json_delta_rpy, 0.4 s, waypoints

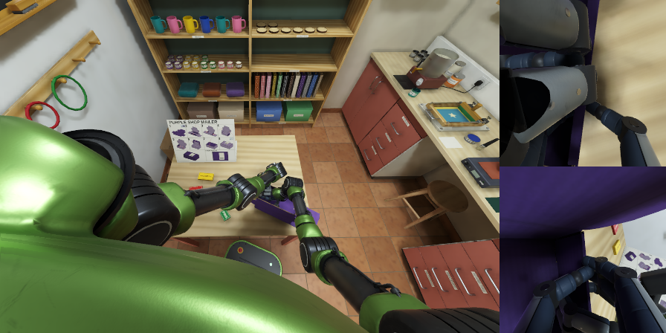R 432 89 876, -20 79 -58, 5 60 80, 0, tips 0 7 138, 12 7 146, -12 10 147. L 479 100 826, -26 -7 -96, 3 100 -8, 3, tips 0 10 141, 12 -10 145, -12 -11 144. Base. Camera 89 24 1812, 47 19 -86, 38 -93 0

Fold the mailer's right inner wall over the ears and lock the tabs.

{"right": {"position": {"x": -0.4, "y": 1.2, "z": 21.5}, "rotation": {"roll": -1.3, "pitch": 0.5, "yaw": -0.2}, "thumb": {"thumb_x": 0.0, "thumb_y": -12.0, "thumb_z": 5.4}, "index": {"index_x": 0.0, "index_y": -3.1, "index_z": -0.2}, "middle": {"middle_x": 0.0, "middle_y": -8.6, "middle_z": -2.5}}, "left": {"position": {"x": -0.5, "y": 1.5, "z": -3.0}, "rotation": {"roll": 0.1, "pitch": 0.1, "yaw": -0.1}, "grip": 0.00, "thumb": {"thumb_x": 0.0, "thumb_y": -13.7, "thumb_z": -6.4}, "index": {"index_x": 0.0, "index_y": 14.4, "index_z": -5.9}, "middle": {"middle_x": 0.0, "middle_y": 11.4, "middle_z": -4.4}}, "base": {"forward": 0.1, "left": 0.1, "turn_left": 0.0}}
